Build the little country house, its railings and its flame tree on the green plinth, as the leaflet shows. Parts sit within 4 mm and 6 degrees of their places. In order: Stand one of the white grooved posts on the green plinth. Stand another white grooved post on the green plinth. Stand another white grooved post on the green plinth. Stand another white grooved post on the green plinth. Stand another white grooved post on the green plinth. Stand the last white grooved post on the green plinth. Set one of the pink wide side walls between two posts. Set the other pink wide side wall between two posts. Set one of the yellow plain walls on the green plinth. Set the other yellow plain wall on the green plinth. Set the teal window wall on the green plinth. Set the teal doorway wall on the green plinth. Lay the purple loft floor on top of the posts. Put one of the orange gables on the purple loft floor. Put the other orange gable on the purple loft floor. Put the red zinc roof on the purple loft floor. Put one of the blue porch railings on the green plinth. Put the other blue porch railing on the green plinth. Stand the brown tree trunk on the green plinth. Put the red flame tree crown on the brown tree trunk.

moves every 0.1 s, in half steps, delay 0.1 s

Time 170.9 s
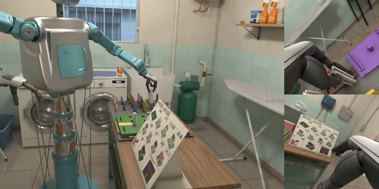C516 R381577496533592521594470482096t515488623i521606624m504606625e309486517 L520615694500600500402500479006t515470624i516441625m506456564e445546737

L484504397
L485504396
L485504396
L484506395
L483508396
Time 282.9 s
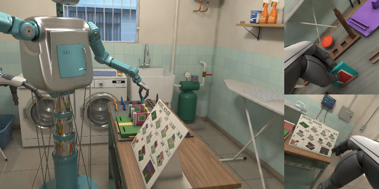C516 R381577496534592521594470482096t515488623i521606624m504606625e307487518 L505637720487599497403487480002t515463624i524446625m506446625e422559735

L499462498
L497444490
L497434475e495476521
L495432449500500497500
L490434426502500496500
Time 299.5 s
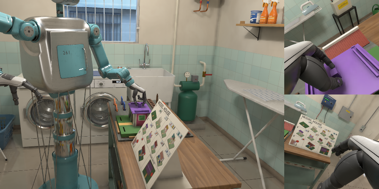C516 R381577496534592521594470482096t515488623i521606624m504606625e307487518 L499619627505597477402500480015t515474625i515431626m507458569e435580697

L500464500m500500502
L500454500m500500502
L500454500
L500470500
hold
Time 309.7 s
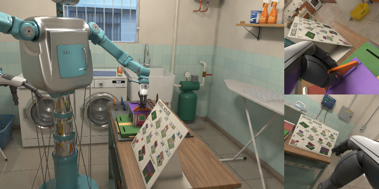C516 R381577496534592521594470482096t515488623i521606624m504606625e307487518 L503617607499600498483502599002t515463623i523446625m506446625e469558695

L500500500
hold
hold
L500502500
hold
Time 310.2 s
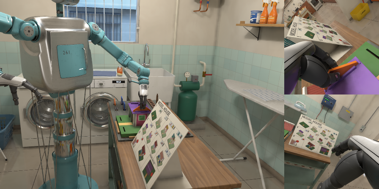C516 R381577496534592521594470482096t515488623i521606624m504606625e307487518 L503618607499600498483502599002t515463623i523446625m506446625e469558695

L500502500
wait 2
Lt500496499i500502499m500502499
L500498500t501500500i500501500m500501500
Lt500501500i500499500m500499500
Lt500502500i500498500m500498500
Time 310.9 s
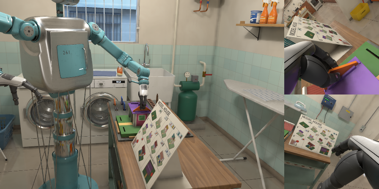C516 R381577496533592521594470482096t515488623i521606624m504606625e307487518 L503618607499600498483502599004t515464624i524445625m506445625e469558695

Lt500502500i500497500m500497500
Lt500502500i500497500m500497500
Lt500504500i500494500m500494500
Li500494500m500494500
hold
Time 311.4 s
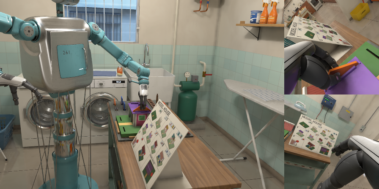C516 R381577496533592521594470482096t515488623i521606624m504606625e307487518 L503618607499600498483502599014t515468624i524439625m506439625e469558695

L500498500t500502500i500497500m500497500
L500482500t500507500i500493500m500493500
L500464500
L500452503500498500500
L496452508500496500500
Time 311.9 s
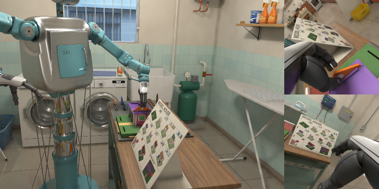C516 R381577496534592521594470482096t515488623i521606624m504606625e307487518 L503613607499600498483502599028t515475624i524432625m506432625e470557696

L487464527500490500500
L478482551500482500500
L467500577500472500500
L459510593501466502500
L457514599501464502500
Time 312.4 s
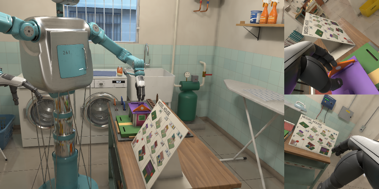C516 R381576496534592521594470482096t515488623i521606624m504606625e307487518 L496607623500600498463502593030t515476624i524431625m506431625e465552715

L455518601501464502500
L455520601500464500500
L457522599500464500500
L457524599501464502500
L457526599501462502500
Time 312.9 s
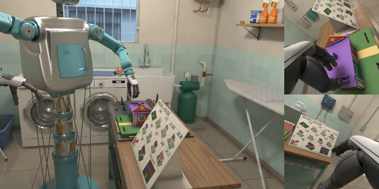C516 R381576496534592521594470482096t515488623i521606624m504606625e307487518 L485612648500600498437502578030t515476624i524431625m506431625e455541733

L457526599501462502500e486428538
L455528601503464500500e513416520
L454528599503464500500e528422504
L455526598501462502500
L457526599500462500500
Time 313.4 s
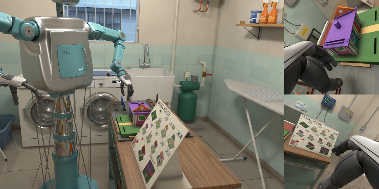C516 R381577496534592521594470482096t515488623i521606624m504606625e307487518 L472619677500600499413501549030t515476624i524431625m506431625e456519740

L457526599500464500500
L457526599501464502500
L457526599501462502500
L458528601503462500500
L457530599503464500500
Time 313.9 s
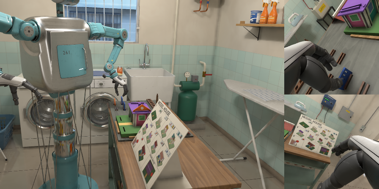C516 R381577496534592521594470482096t515488623i521606624m504606625e307487518 L460626704500600499402500517030t515476624i524431625m506431625e456517741

L455530598502464499500e471518514
L457530597502464499500e474518512
L461530591501466502500
L463530582501468502500
L472532560503478500500
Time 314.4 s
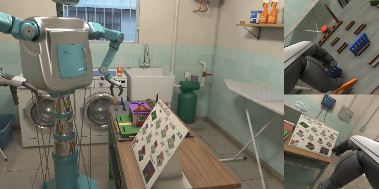C516 R381576496534592521594470482096t515488623i521606624m504606625e307487518 L449635729500600499401500485030t515476624i524431625m506431625e448522744

L487530532502488499500
L494520512
L498506504501498502500
L500500500
hold
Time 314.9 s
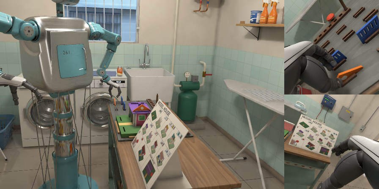C516 R381577496534592521594470482096t515488623i521606624m504606625e307487518 L447639733500600500402500480030t515476624i524431625m506431625e444526746

L502502499t500498500i500502500m500502500
L500514500t500496500i500504500m500504500
L500526500i500504500
L500532500i500504500m500504500
L500534500t500497500i500504500m500504500
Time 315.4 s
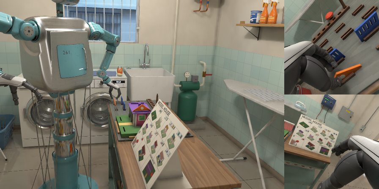C516 R381577496533592521594470482096t515488623i521606624m504606625e307487518 L447644733500600500402500480022t515472624i524435625m506435625e441529746

L500528500i500504500m500504500
L502518499i500504500m500504500
L500508500t500497500i500504500m500504500
Li500504500m500504500
Lt500497500i500505500m500504500
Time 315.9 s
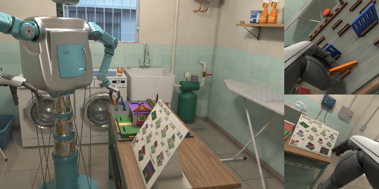C516 R381577496533592521594470482096t515488623i521606624m504606625e307487518 L447648733500600500402500480013t515468624i524441625m506441625e438533746

Lt500497500i500505500m500504500
Li500505500m500504500
Lt500497500i500505500m500504500
Lt500497501i500505500m500504500
Lt500501500i500501499m500502500
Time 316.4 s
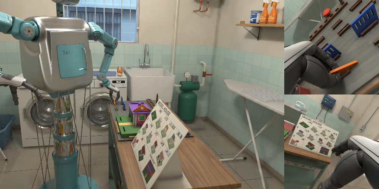C516 R381577496533592521594470482096t515488623i521606624m504606625e307487518 L448648733500600500402500480004t515466624i524446626m506446625e438533746

Lt500497499i499502499m500501499
Lt501492497i499503498m500502498
Lt501490497i499505498m500503498
hold
Li498506498m500504498
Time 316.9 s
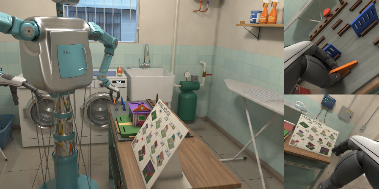C516 R381577496533592521594470482096t515488623i521606624m504606625e307487518 L447648733500600500402500480002t516464624i524447625m506447625e438533746

Li498506498e509502496
Lt500491497e517504493
Le518504491
Le518504491
L500488500
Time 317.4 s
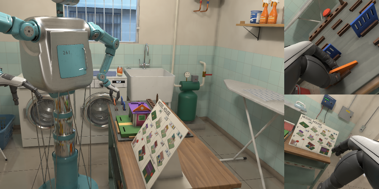C516 R381577496533592521594470482096t515488623i521606624m504606625e307487518 L448648733500600500402500480002t515464624i524447625m506447625e441534744

L500472500
L504456492500506500500
L512448479500514500500
L521450462500524500500
L530456446499532498500
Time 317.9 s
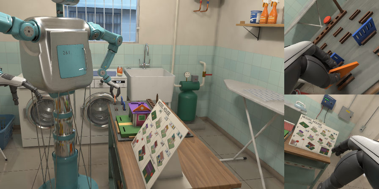C516 R381577496533592521594470482096t515488623i521606624m504606625e307487518 L450637729500600500401500490002t515464624i524448625m506447625e449524744

L536462434499534498500
L537466433500536500500
L537470433498536501500
L539474431497536500500
L539476431499536498500
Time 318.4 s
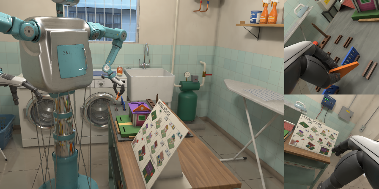C516 R381577496533592521594470482096t515488623i521606624m504606625e307487518 L460628711500600500403500522002t515464624i524448625m506447625e456516740

L539476431499536498500
L538478430499536498500
L538478430497536500500
L539478431497536500500t502491498
L539480431499534498500
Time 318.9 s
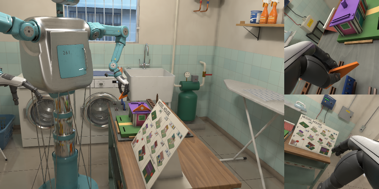C516 R381577496533592521594470482096t515488623i521606624m504606625e307487518 L469622694501600499414502551002t515464624i524448625m506447625e459511738

L539482431500534500500
L537482433500536500500
L539482431499536498500
L538482430499536498500
L534484438500532500500
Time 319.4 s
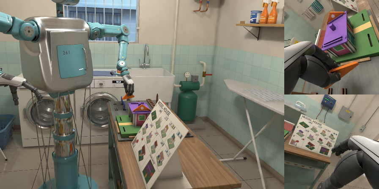C516 R381577496533592521594470482096t515488623i521606624m504606625e308487518 L481617673501600498438502578002t516464624i524447626m507447625e460513738

L528486450500526500500
L527488455499522498500
L527490455499522498500
L526490454499524498500
L526490451499526498500
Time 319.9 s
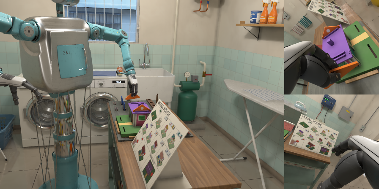C516 R381576496533592521594470482096t515488623i521606624m504606625e308487518 L488614660502600497457503590002t516464624i524447626m507447625e458523738

L528490447500528500500
L532492442500532500500
L528498447498528501500
L517508463498520501500
L509510481499510498500
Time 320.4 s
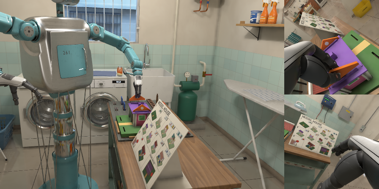C516 R381577496533592521594470482096t515488623i521606624m504606625e308487518 L495612648500600497478503597002t516464624i524447626m507447625e462533732

L501506494
L500502500
L500500500500500500500
L500500500
hold
L501502502507500502500
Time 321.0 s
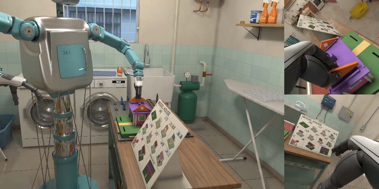C516 R381577496533592521594470482096t515488623i521606624m504606625e307487518 L495614646501600496481504598002t516464624i524447626m507447625e462537729

L501506502512498506500
L502506499512496506500
L500506500
L500506500
L500508500
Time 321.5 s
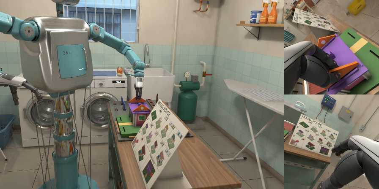C516 R381577496533592521594470482096t515488623i521606624m504606625e307487518 L495615646498600503479496598002t516464624i524447626m507447625e463538727

L500510500
L500512500
L500510500
hold
hold
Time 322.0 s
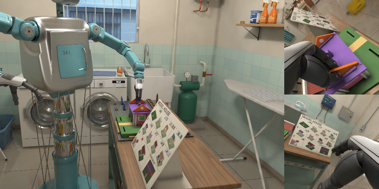C516 R381577496534592521594470482096t515488623i521606624m504606625e307487518 L495618646498600503479496598002t516464624i524447626m507447625e463540727

hold
L500502500
hold
L500502500
Lt501491497i499505498m499503499
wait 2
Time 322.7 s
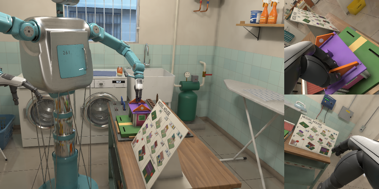C516 R381577496534592521594470482096t515488623i521606624m504606625e307487518 L495618646498600503479496598002t516464624i524447626m506447625e463540727

Lt501496498i499503499m500502499
L500500500t500501500i500501500m501500500
Lt500501500i500499500m501499500
Lt500501501i500498500m500498500
Lt500502500i500497500m500497500
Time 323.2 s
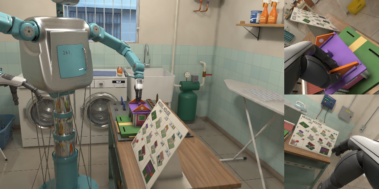C516 R381577496534592521594470482096t515488623i521606624m504606625e307487518 L495618646498600503479496598005t515466624i524446626m507445625e463540727

Lt500503500i500497500m500497500
Lt500505500i500491500m500493500
Lt500503500
L500498500i500494500m500495500
L500496500m500497500
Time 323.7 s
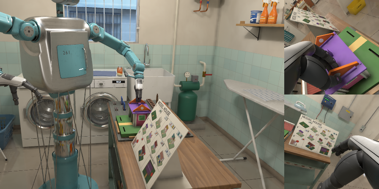C516 R381577496534592521594470482096t515488623i521606624m504606625e307487518 L495618646498600503479496598017t515470624i524437626m506438625e463540727

L501480502t500506500i500494500m500493500
L500464500t500510500i500490500m500490500
L503454498500498500500m500491500
L509454496500494500500
L524466489500480500500
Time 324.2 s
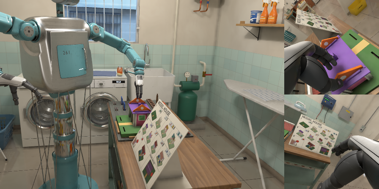C516 R381577496534592521594470482096t515488623i521606624m504606625e307487518 L496609646498600503477496597037t515479624i524427626m506427625e464535729

L540480480500468500500
L548490474500464500500
L548496474500462500500
L551496475499462498500e510526470
L549498476500462497500
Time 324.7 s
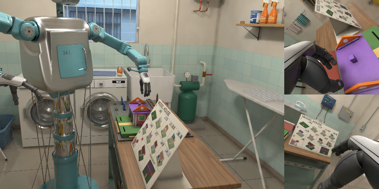C516 R381576496533592521594470482096t515488623i521606624m504606625e307487518 L508606640497600502447497585038t515479624i524427626m506427625e466541723

L549498476500462497500
L551498475500462497500
L549500476500462497500
L548500474500462497500
L548500474499462498500
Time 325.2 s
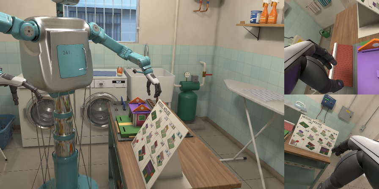C516 R381577496533592521594470482096t515488623i521606624m504606625e307487518 L521605634498600502423497563038t515479624i524427626m506427625e468548714

L549500476499462498500
L549502476500462497500
L548502474500462497500
L548502474502462499500
L550502473502462499500
